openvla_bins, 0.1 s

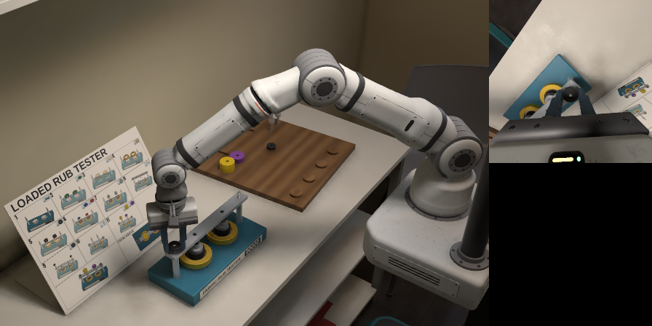R -166 192 1538, -1 81 59, -97 13 -20, 29. Base. Camera 1203, 1 -81 -58

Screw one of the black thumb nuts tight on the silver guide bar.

128 128 128 128 161 152 39 128 128 128
